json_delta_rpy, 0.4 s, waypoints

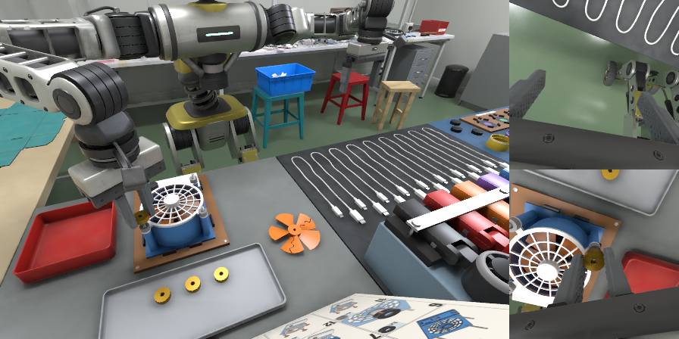R 444 -294 910, -1 0 -100, 41 -91 0, 23. L 266 381 972, 0 0 -100, 0 -100 0, 110. Base. Camera 789 -259 1223, -70 38 -60, 47 88 0

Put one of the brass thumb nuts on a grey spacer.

{"right": {"position": {"x": 0.1, "y": 0.0, "z": -12.5}, "rotation": {"roll": 0.0, "pitch": 0.0, "yaw": -3.0}, "grip": 0.00}, "left": {"position": {"x": 0.2, "y": -0.3, "z": 0.0}}, "base": {"forward": 0.1, "left": 0.0, "turn_left": 0.0}}
